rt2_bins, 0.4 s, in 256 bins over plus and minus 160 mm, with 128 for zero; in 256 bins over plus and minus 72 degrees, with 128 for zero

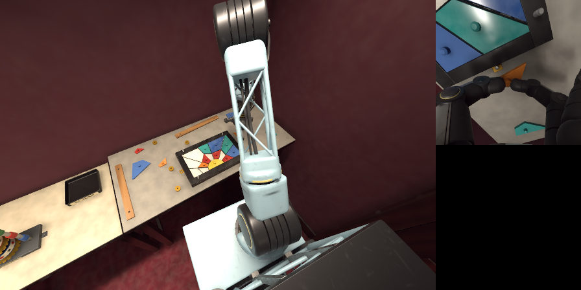R 599 -232 913, 2 0 -100, 93 -36 2, 7, tips 0 -17 157, 30 122 159, 0 13 159, -30 126 155. Base. Head -24 52. Camera 9 173 1705, 57 -25 -79, -40 -92 0

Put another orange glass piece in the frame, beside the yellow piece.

0 91 200 134 128 128 80 255 128 128 128 128 128 128 128 128 128 128 128 128 128 128 128 128 128
